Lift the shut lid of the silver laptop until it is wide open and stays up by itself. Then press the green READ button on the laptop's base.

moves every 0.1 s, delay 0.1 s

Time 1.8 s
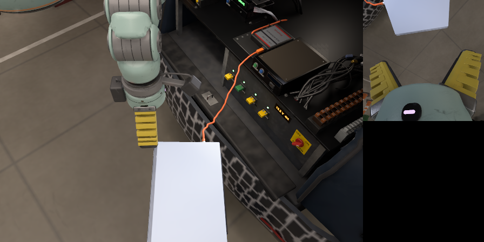C555 R487616335505600495501495400087e485571377

hold
R500502500
R500505500e500505500
R500510500e500510500
R500515501e500516500
R500520500e500520500
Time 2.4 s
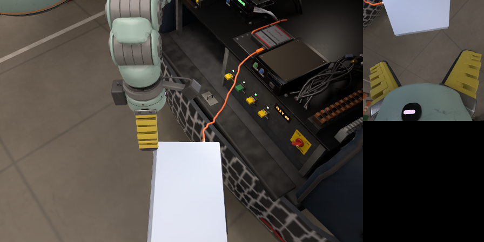C555 R487619335505600496501495400087e486574377

R500525500e500524500
R500528500e500526500
R500526501e500524501
R500523500e500523500
R500523500e500524500
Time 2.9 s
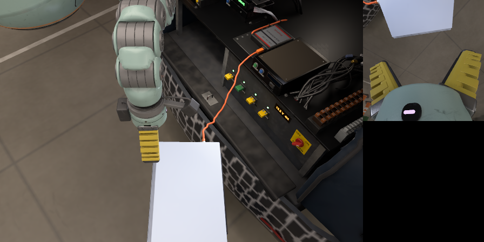C555 R487632335505600496501496400087e486586377

R499524500e499524499
R500523500e500523500
R500523500e500523500
R500523500e500523500
R500523500e500523500
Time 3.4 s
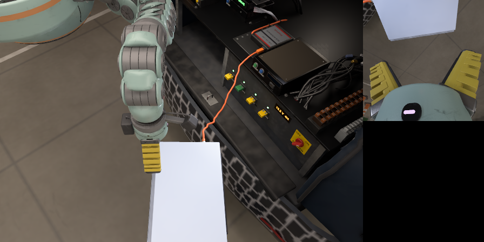C555 R487644335505600496501496400087e486598377

R500523500e500523500
R500523500e500523500
R500522500e500522500
R500521500e500521500
R500521500e500521500
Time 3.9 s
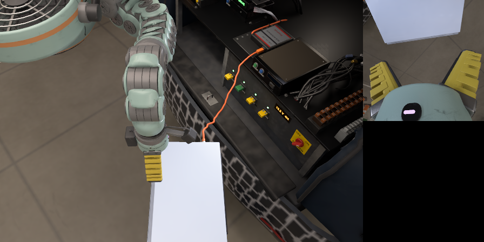C555 R487656335505600496501496400087e486610377

R500521500e500521500
R500521500e500521500
R500521500e500521500
R500521500e500521500
R500520500e500520500
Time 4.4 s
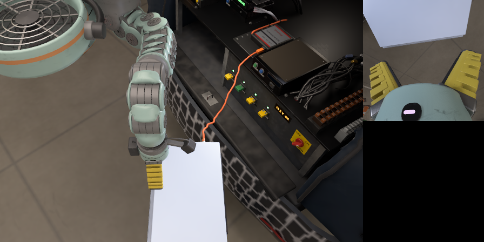C555 R487667335505600496501496400087e485621377

R500516500e500518500
R500511500e500514500
R500506500
R500502500
hold
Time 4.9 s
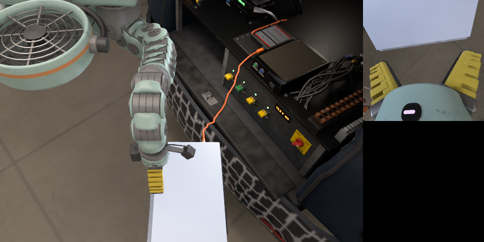C555 R487673335505600496501496400087e485629377

hold
hold
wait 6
R499500496497494503460
R497499492493488506460
R496499490491485509460
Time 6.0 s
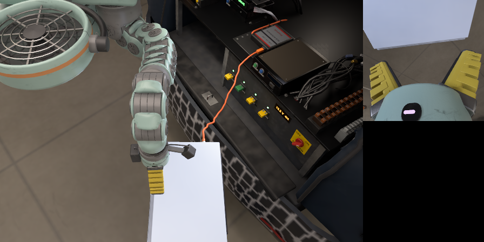C555 R486673334502600493507493401087e486629377

R496498489491484510500e510509506
R497499489491482511460e511505508
R497498489491480512460e510509507
R497498488491478513460
R498499489491477514460
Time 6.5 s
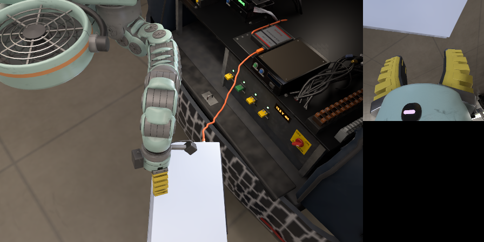C555 R484672328489596475540482410057e490633380

R500497489491477514460
R500500490493477515460e501523503
R500501490493476516464
R501502490493475517500
R503502491494475518500
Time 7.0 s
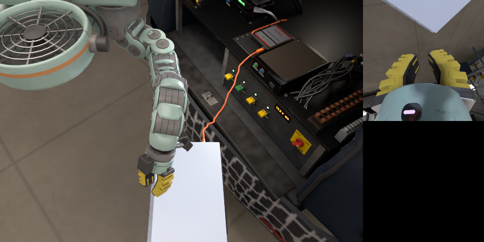C555 R484672323479587455578487439014e492644382

R503503492495475518500
R503503493495475518500e487524502
R504505495496475518500e481528497
R505507496497475518500e480527496
R505509497497475518500
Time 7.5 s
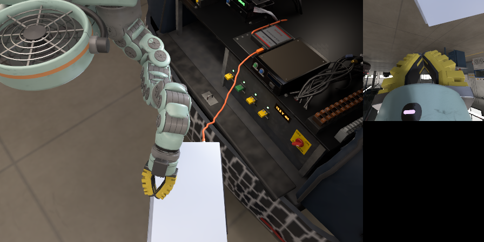C555 R486674320477575438597513480000e487657383

R504509498497475518500
R503510499498476518500
R503510501498477517500
R503512502498478516500
R502513504498479516500
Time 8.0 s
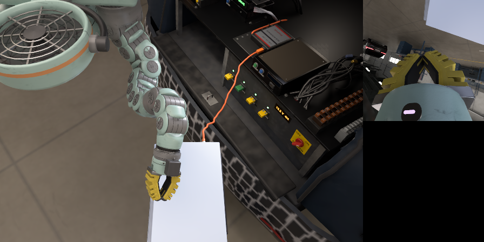C555 R488679320484565426588544520000e476667384

R501514505498480515500
R500513505498481514500
R498514506498483514500
R497514507498484513500
R496514508498485512500e482518508
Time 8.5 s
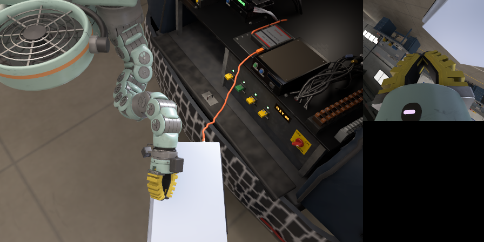C555 R488687323494560420562565544000e465674387

R496513508498486510500
R495514508498487510500
R493514508498489510500e484514510
R493514510498490509500e485515511
R493513510498491507500
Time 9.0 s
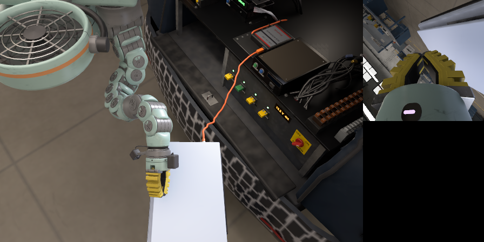C555 R486694327502556417537576553000e456682391

R492512508498492507500
R492512508499493507500
R492513509499495506500
R492511508499496505500
R493510508499496505500e491508510
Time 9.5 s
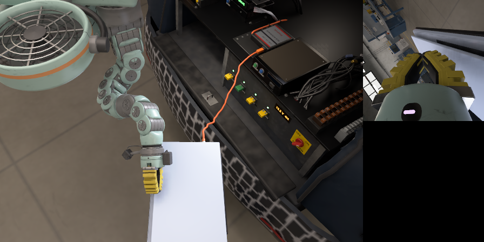C555 R481700332506554416521582554000e447686397

R495507505e495507507
R498503502500499501500e499504503
hold
hold
hold
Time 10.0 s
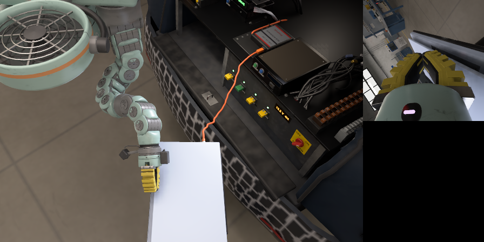C555 R480702334507554416517582554000e445689400

R500501500
R500504500
R500505500
R500505500
R500505500
R500505500
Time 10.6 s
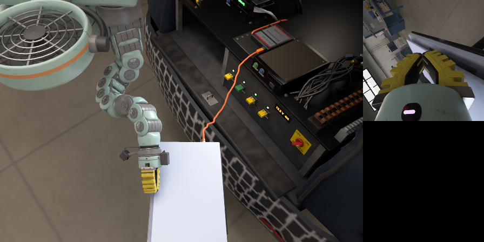C555 R480704334507554416517582554000e445690400

R500505500
R500500500
hold
hold
hold
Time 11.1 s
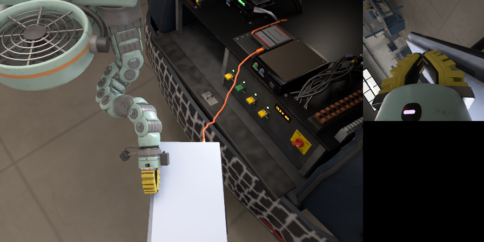C555 R480705334507554416517582554000e445690401

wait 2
R492499501
R484498501
R485501500
R493504499
R497506500
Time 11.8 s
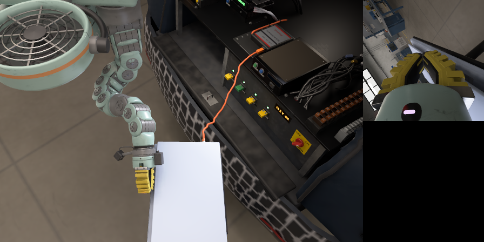C555 R475705334507554416517583554000e441690402

R499506500
R500504500
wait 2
R500500500
R502500500
R504500500
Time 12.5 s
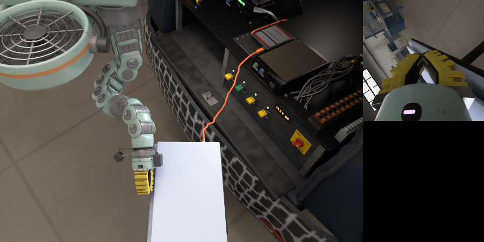C555 R474707334507554416517582554000e441691403

R505499500
R504499500
R504499500
R500500500
hold
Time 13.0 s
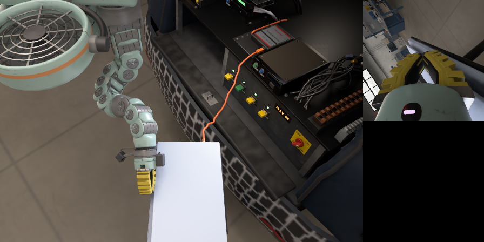C555 R476706334506554416516583554000e442691402

hold
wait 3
R500503500
R501507500
R500508501500503500500
R500507502500506500500
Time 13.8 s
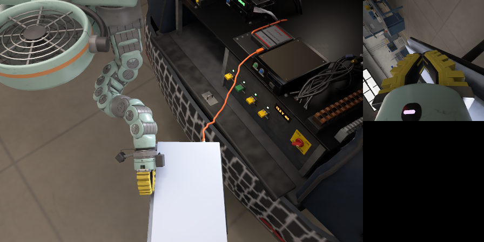C555 R476708334507554416517582554000e442691403

R500506502500505500500
hold
hold
R500508501505503500500
R500509500509505500500
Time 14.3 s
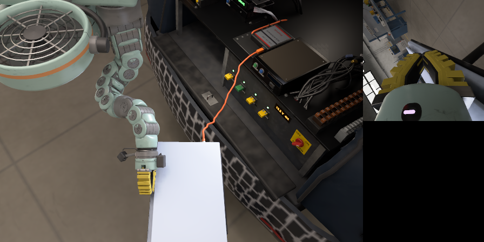C555 R476708334503553415519583552000e443692403

R500509499511505500500
R500509499511504500500
R500509499512504500500
R500510499512504500500
R500509499509504500500
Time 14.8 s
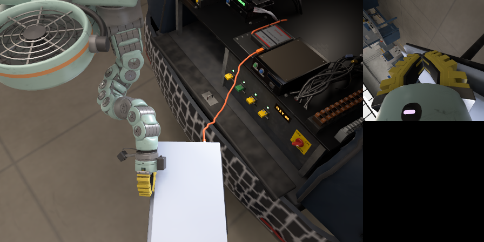C555 R476708333500564423520575563000e446689398

R500509500
hold
hold
R500510500508504500500
R499510500512504500500
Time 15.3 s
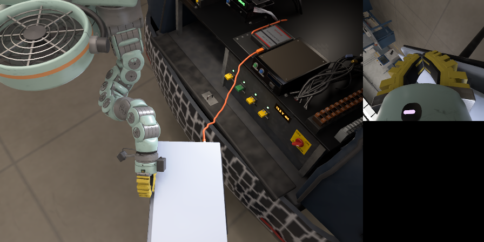C555 R476708333500568427520571567000e447688397

R499511499515505500500
R499512500515505501500
R499512500516505501500
R499512500515505501500
R499512500511505501500
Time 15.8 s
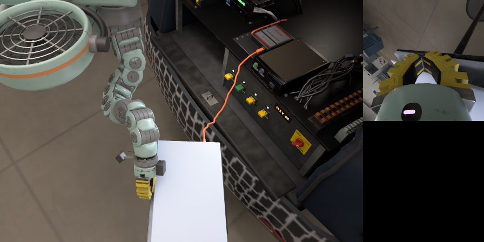C555 R476709332500581441521557579000e451684390

hold
hold
hold
hold
hold
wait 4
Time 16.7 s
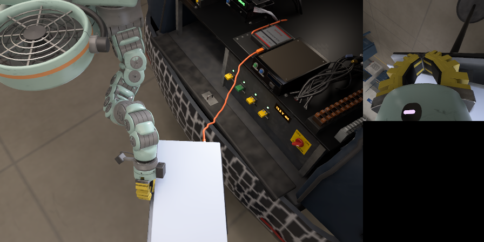C555 R476709332500585447521551583000e452683388

hold
R499511501507504501500e506494495
R499512501512504501500
R499512501515505501500
R499512501515505502500
R499513501515505502500
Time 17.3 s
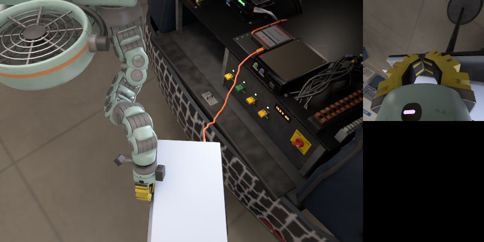C555 R476710332501591458521541589001e453679385

R499513501515505502500
R499513502511505502500
R499512502
hold
hold
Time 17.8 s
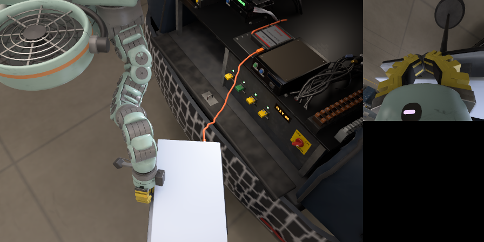C555 R476710332500596471522528593001e459675381

hold
hold
hold
hold
hold
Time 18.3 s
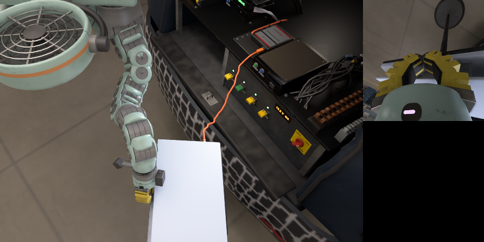C555 R476710332499596471522528593001e459675380

hold
hold
hold
hold
hold
